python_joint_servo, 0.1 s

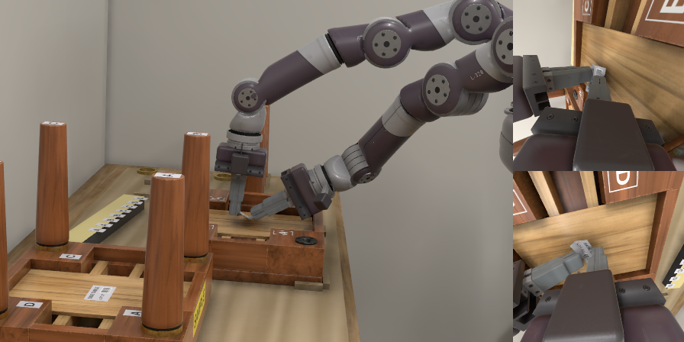R joints 1 67 31 25 1 53 -91, 623 -196 941, 7 1 -100, 100 0 7, 0. L joints -50 78 32 27 85 -42 -143, 577 -197 935, 86 1 -50, -50 1 -86, 0. Torso joints 853. Base. Camera 509 1421 1391, 5 -97 -22, -100 -6 6
right.servo_j([0.013, 1.167, 0.533, 0.444, 0.010, 0.927, -1.589])
right.gripper.move(0.000)
left.servo_j([-0.877, 1.361, 0.550, 0.477, 1.489, -0.738, -2.490])
left.gripper.move(0.000)
torso.move(0.853)
base.move(0.000, 0.000, 0.000)

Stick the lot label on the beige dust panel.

pass
